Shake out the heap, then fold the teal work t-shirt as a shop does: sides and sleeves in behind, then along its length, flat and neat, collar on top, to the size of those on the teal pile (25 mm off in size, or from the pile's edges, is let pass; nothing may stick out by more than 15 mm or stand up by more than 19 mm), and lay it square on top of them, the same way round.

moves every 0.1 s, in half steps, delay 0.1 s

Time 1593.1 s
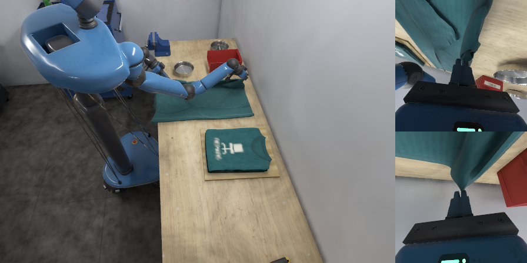C554 R586759545555576536445500583004e487739489 L455755529562577484498523597004e368771537

R505510464498514501500 L505514455488492508500
R506512466498514501500 L504518458489492510500
R504516467499514503500 L503522461490492512500
R503520470499512503500 L504526462490494512500
R503522470498512501500 L505532464490494512500
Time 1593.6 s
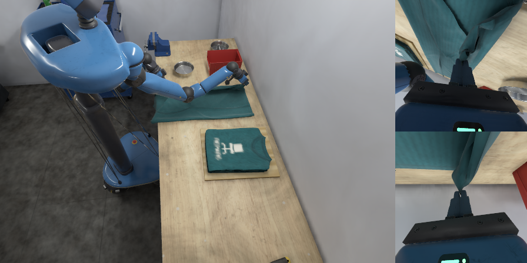C554 R588763534557577527457500590004e485743486 L457761516555581480486532594004e370770534

R504524471498512501500 L504534467491494513500
R504526471499512503500 L503534470492494515500
R503530474499512503500 L501536470494494514500
R503532479499512503500 L500536473494494514500
R501528484500510500500 L501530479495496512500
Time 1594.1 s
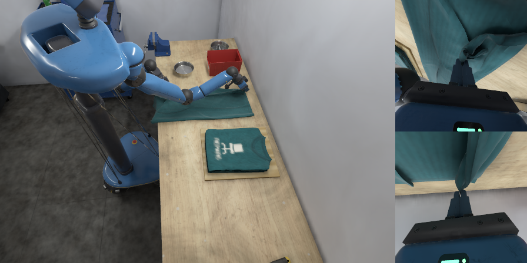C554 R589770527559578521467500594004e484745484 L458770509546586477477536590004e370770533

R501522488500506500500 L503522488496498506500
R499512494 L499512494
hold
hold
L500498500
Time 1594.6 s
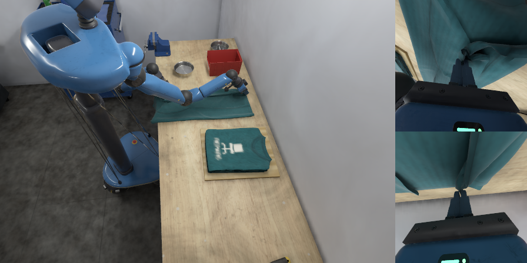C554 R589774525559579518470500595004e483746483 L458774506542587476474537589004e370770532

R500498500
R502490504500498500500 L498488505501500497500
R502480508500496500500 L495476512502502495500
R499470516500492500500 L493464521505504491500
R496464524502488499500 L494456529507506488500
R494462529501486497500 L492454535508508485500
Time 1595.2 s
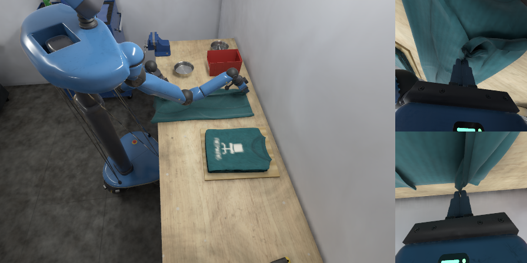C554 R589770527558579520467500594004e484745484 L457769509546586477477536590004e370770532

R496464533501486497500 L493456537510508484500
R496468538501484497500 L493460541512508483500
R495474540503484496500 L493464546512510483500
R494478543503484496500 L493470550512510483500
R494484543501482497500 L492476553513508485500
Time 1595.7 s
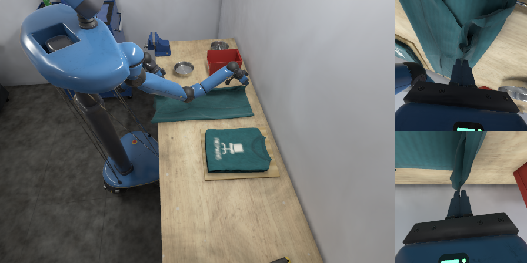C554 R587761538557576531453500588004e486741487 L455757521558579481492529595004e369771535

R493490546501482497500 L491482554513508489500
R494496547501482497500 L491488555512510492500
R495506549504482498500 L494494556513510494500
R494514547504480498500 L494498556514510497500
R493518546503480496500 L492500557513512500500
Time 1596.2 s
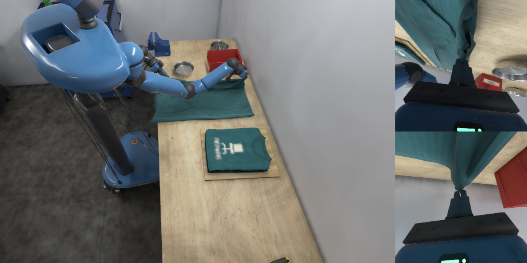C554 R586760550553575540440500580003e487738490 L453753535563576484502519598004e367771538

R492522542503482496500 L492504557512512501500
R492528539504482498500 L491510555512514503500
R493532537503482496500 L493516554512514503500
R494536534503484496500 L493524550512516503500
R494538529504486498500 L494528543512516503500
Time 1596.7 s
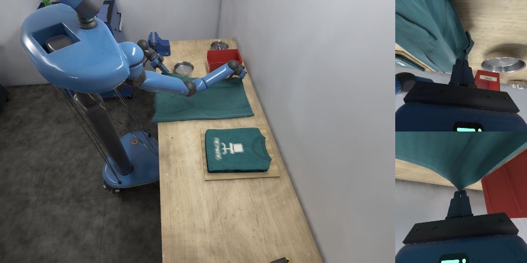C554 R584767561547573551426500568003e488735493 L451755551560578485514508599004e368771542

R495534522504488498500 L496526533511512504500
R495528513502492499500 L497520521508510503500
R496514506502496499500 L498512510
L499502503
R500500500
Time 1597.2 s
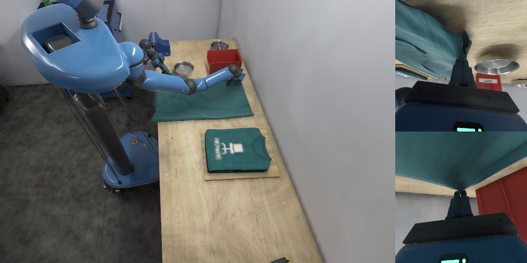C554 R583775567542571556420500560003e489734494 L450762558557581485525500597004e366771543

hold
L500500500
R500498500
hold
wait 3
R499498498 L499502494
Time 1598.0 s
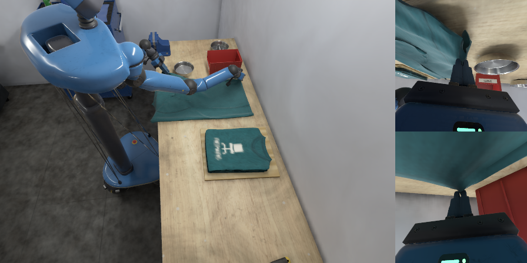C554 R583775567542571557420500560003e489734494 L450761558557581485525500597004e366771543

R500496496499502498500 L497506486501500502500
R498496492499504498500 L496510478502500504500
R497496490498504501500 L496516473502502504500
R499498489498504501500 L495520471502502504500
R502500490500504500500 L495522471501500506500
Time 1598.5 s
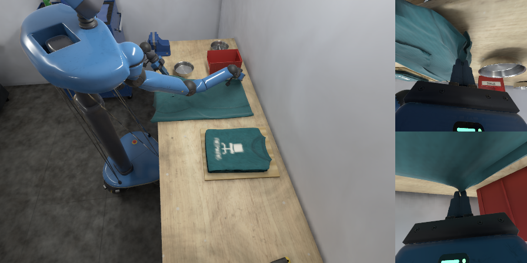C554 R583774565544571555422501562003e488735493 L450765553555583486526500597004e364771541

R500504491500504500500 L497524475501500506500
R502504490500504500500 L498526479501500506500
R502506490500504500500 L498524492501500506500
R500506491500504500500 L498522505503500505500
R499504494500504500500 L500518513502500504500
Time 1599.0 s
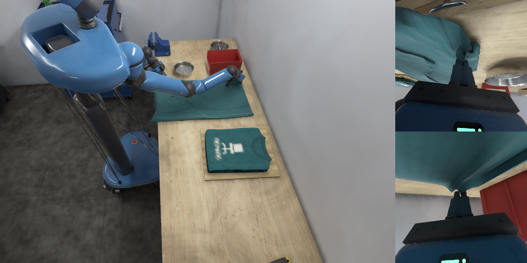C554 R584776562546571553424500565003e487737492 L449771549550586487526500597004e361772539

R500504496 L502512517
L502504513
hold
hold
L499500498
R501498502 L500500500
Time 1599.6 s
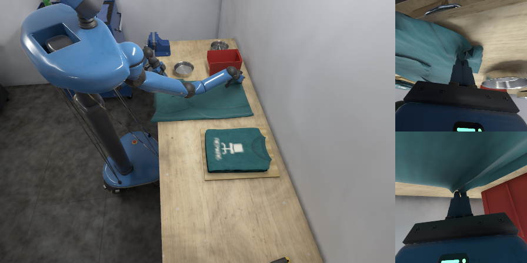C554 R584776562547571553425500566003e486738492 L449774551549586487526500597004e361772539

R500498509500498500500 L500502504
R497498517502494499500 L500506509
R497498521502492499500 L499508512501500502500
R498498519500492500500 L498506510
R499498512500494500500 L501502506
